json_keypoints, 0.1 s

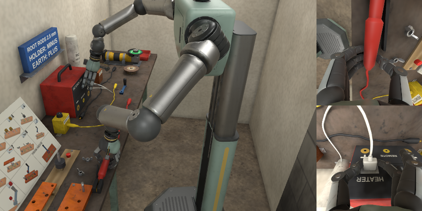R 580 -418 136, 27 -2 -96, 11 99 1, 28, tips 0 -22 144, 23 77 145, 0 24 146, -23 78 145. L 453 156 23, 20 -8 -98, 97 -13 21, 26, tips 0 24 145, 23 -20 146, 0 -20 146, -23 -18 146. Base. Camera 329 1098 900, -9 -85 -53, -100 9 3
{"right": {"points": [547.3, -414.9, 252.0, 576.9, -441.4, 136.3, 582.4, -394.1, 136.7], "thumb": [0.0, -21.5, 143.9], "index": [23.0, 77.1, 144.9], "middle": [0.0, 23.8, 146.1], "ring": [-23.0, 77.6, 145.2]}, "left": {"points": [428.8, 166.1, 140.7, 474.9, 153.2, 28.3, 430.4, 159.4, 18.7], "thumb": [0.0, 23.7, 144.8], "index": [23.0, -19.5, 145.8], "middle": [0.0, -19.9, 146.2], "ring": [-23.0, -18.5, 146.0]}, "base": [0.0, 0.0, 0.000]}

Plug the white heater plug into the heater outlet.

{"right": {"points": [547.2, -414.6, 252.0, 576.7, -441.1, 136.3, 582.1, -394.1, 136.5], "thumb": [0.0, -22.0, 143.6], "index": [23.0, 77.2, 144.9], "middle": [0.0, 23.5, 146.8], "ring": [-23.0, 76.5, 145.2]}, "left": {"points": [428.4, 166.3, 141.2, 467.4, 154.4, 27.3, 437.4, 158.6, 20.8], "thumb": [0.0, 1.8, 135.9], "index": [23.0, -6.6, 140.8], "middle": [0.0, -6.4, 141.4], "ring": [-23.0, -8.4, 142.9]}}
